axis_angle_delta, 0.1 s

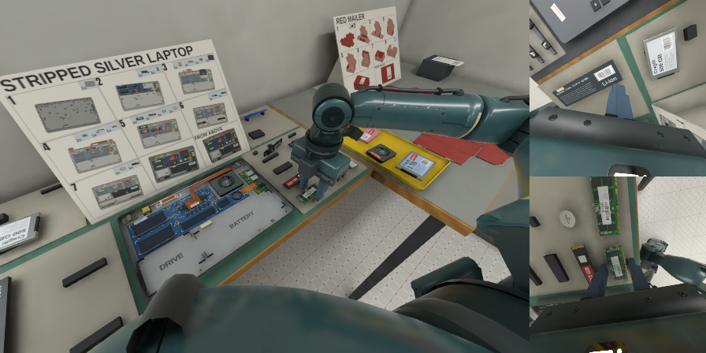R 371 -241 25, 0 0 -100, -93 -37 0, 37. L 368 369 110, 0 0 -100, 92 -38 0, 0. Base. Head -20 46. Camera 105 -27 402, 66 -24 -72, -34 -94 0

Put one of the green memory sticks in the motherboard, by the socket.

right position: 0.0 0.0 -0.2; rotation: 0.26 -0.95 -0.18 0.1
left position: 0.0 0.0 0.0; gripper: 0.0
base: 0.0 0.0 0.0
